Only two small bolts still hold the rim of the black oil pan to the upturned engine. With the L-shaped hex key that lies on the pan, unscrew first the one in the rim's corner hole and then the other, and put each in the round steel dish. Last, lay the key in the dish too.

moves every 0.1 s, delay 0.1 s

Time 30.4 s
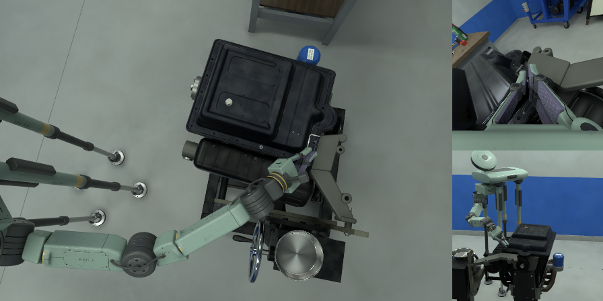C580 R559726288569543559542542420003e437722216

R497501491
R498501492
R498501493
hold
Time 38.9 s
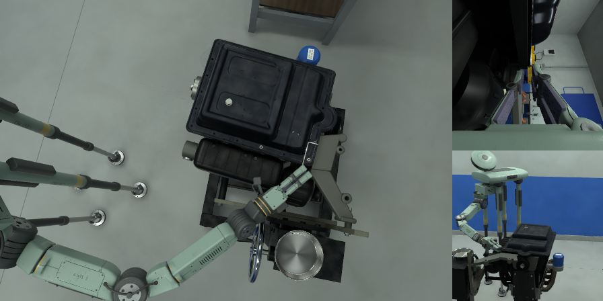C580 R557735273579500561500400500014e430727193

R499497499
hold
hold
hold
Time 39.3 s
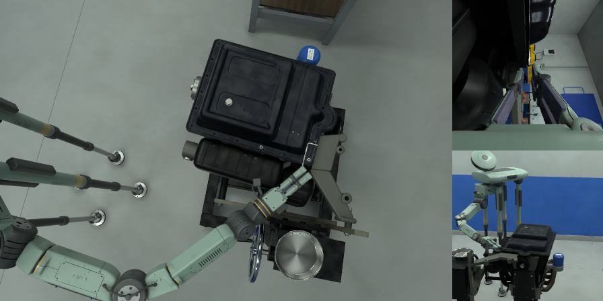C580 R557735273579500561500400500014e429727192

R497499504
R494497507
R495497508
R498499508
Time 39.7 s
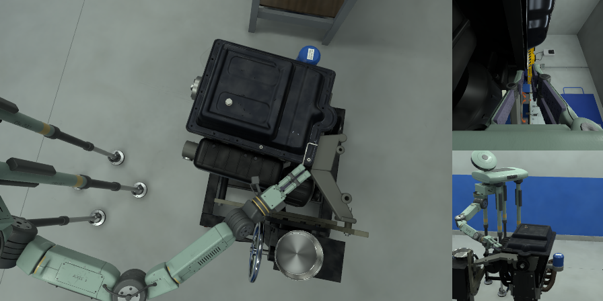C580 R555734275579500561500400500014e429728192

R500500506
R501501503500500500486
R501500501
hold
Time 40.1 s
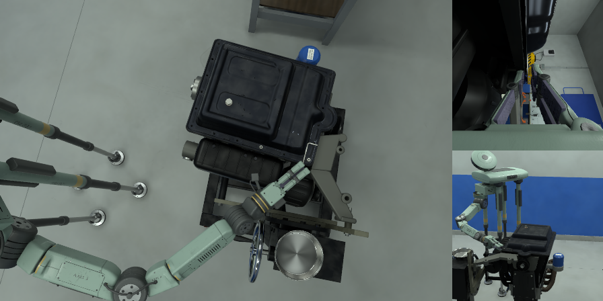C580 R555734277579500561500400500007e429729193

hold
hold
hold
hold
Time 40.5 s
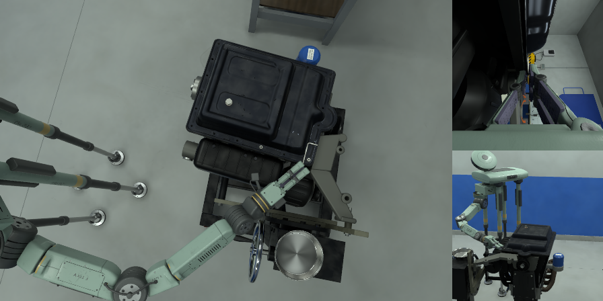C580 R555734277579500561500400500004e429729193

hold
R499500498
R498500495
R497501491
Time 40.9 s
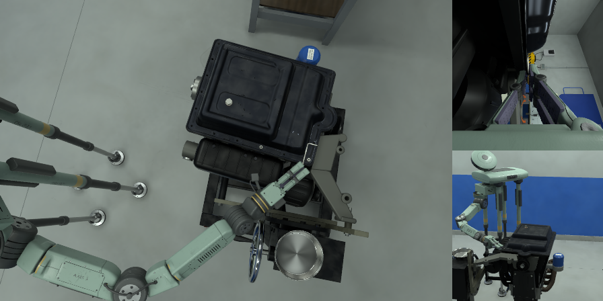C580 R555734276579500561500400500004e429729192

R497501489
R497500489
R497500490
R498499493
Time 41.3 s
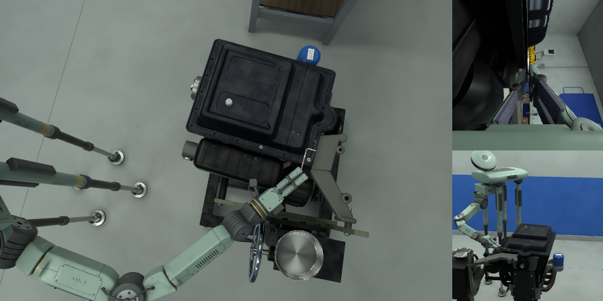C580 R554734272579500561500400500004e427729188

R499500497500500500510
R500500500500500500507
hold
hold
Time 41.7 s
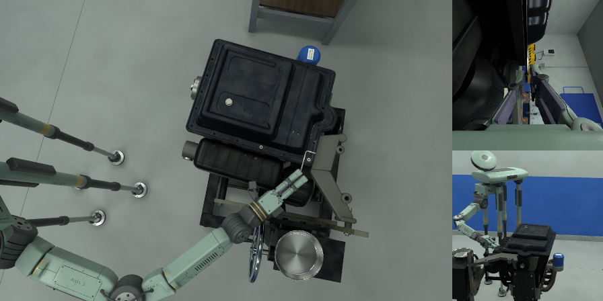C580 R553734271579500561500400500013e427728188

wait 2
R501500504
R501500508
R502500512
R503500512
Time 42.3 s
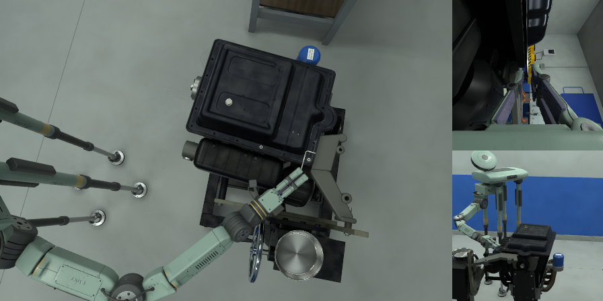C580 R554734273579500561500400500013e428729190

R502500510
R501500507
R501500504
R501500502500500500487
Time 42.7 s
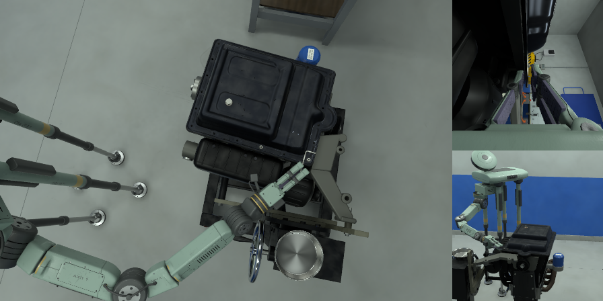C580 R555734277579500561500400500013e429730193

hold
hold
hold
hold
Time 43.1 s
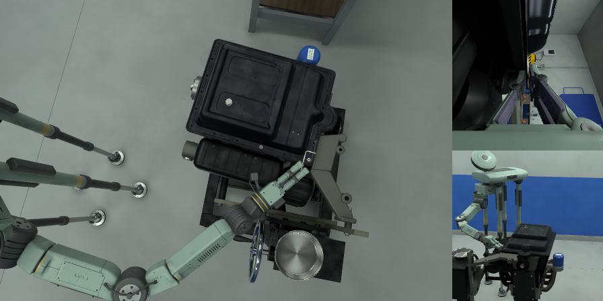C580 R555734277579500561500400500005e429730193

hold
hold
hold
hold
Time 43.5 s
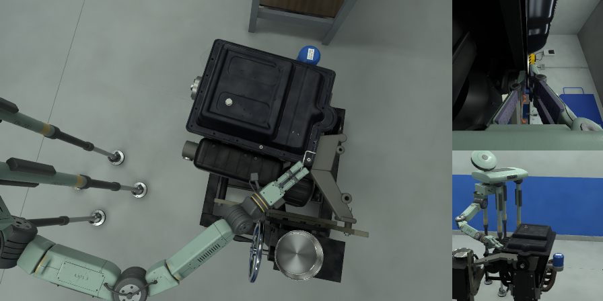C580 R555734277579500561500400500004e429730193

hold
R500499500
R500497500
R499493500503502503500
R498491500507505507500
R497490500512508512500
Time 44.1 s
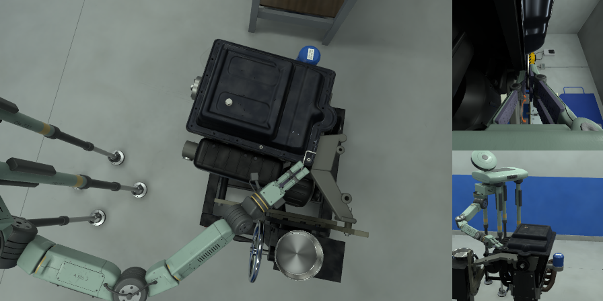C580 R555732277580501560503400497004e429732193

R496489501516511517500
R496490501519513521500e495537524
R496491500522515523500e498528528
R496492501524516524500
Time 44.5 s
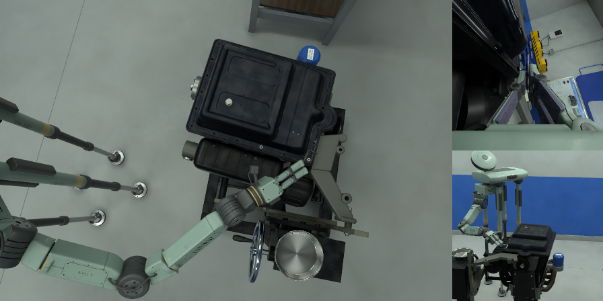C580 R553728278588510547527408470004e427746202

R496493501523516524500
R496493503523516524500
R495492504523516524500
R495492504523516524500
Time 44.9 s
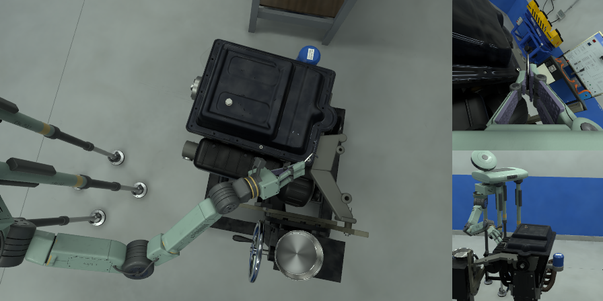C580 R551725278590527533543438434004e430747213

R495493503522515524500
R494493504522514524500e512472513
R494494504521514522500e512466503
R495497501516511518500e508474502
